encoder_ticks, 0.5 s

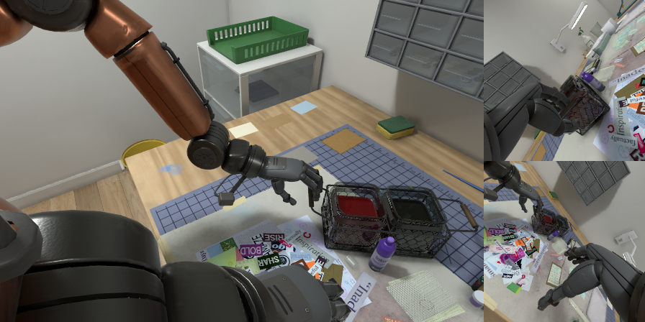R joints 1 19 -20 136 -8 -15 -16, 416 -270 247, 0 0 -100, 100 0 0, 81, tips 13 -10 103, 18 89 104, 3 90 105, -11 90 102. L joints -10 78 -5 81 -30 -37 -2, 625 -79 110, 38 -29 -88, -70 54 -47, 34, tips 13 -16 105, 18 -62 105, 4 -62 105, -10 -63 102. Torso joints 197. Camera 352 -334 536, 35 65 -67, 86 -51 -4
2060,2260,1816,3592,1952,1881,1868,81,13,-10,103,18,89,104,3,90,105,-11,90,102,1931,2935,1994,2975,1710,1624,2024,34,13,-16,105,18,-62,105,4,-62,105,-10,-63,102,197

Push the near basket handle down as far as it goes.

2060,2260,1816,3592,1952,1881,1868,81,13,-10,103,18,89,104,3,90,105,-11,90,102,1948,2962,1988,2981,1706,1589,2013,34,13,-16,105,18,-62,105,4,-62,105,-10,-63,102,197
